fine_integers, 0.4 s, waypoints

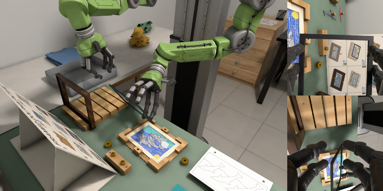R 479 -46 244, -24 3 -97, -97 8 25, 25, tips 18 -21 147, 18 21 147, -18 21 146, -18 -21 147. L 457 136 153, 83 28 -47, 51 -6 86, 105, tips 19 62 148, 18 -59 148, -18 -69 147, -18 72 146. Base. Camera 866 528 610, -60 -56 -58, -68 73 0
47917,-4600,24446,20104,-21793,-2797,2536,1831,-2079,14667,1842,2057,14675,-1842,2109,14646,-1842,-2070,14672,45651,13601,15347,15608,17359,12181,10469,1858,6171,14822,1842,-5899,14752,-1842,-6889,14739,-1842,7210,14603,0,0,0

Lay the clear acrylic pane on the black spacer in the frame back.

46767,-13742,21929,21435,-22171,-1021,2536,1831,-2133,14662,1842,2079,14671,-1842,2035,14644,-1842,-2066,14669,45209,17710,11271,19239,20020,9534,8984,1862,5362,14943,1842,-4111,14901,-1842,-4956,15118,-1842,4995,15110,-35,36,2
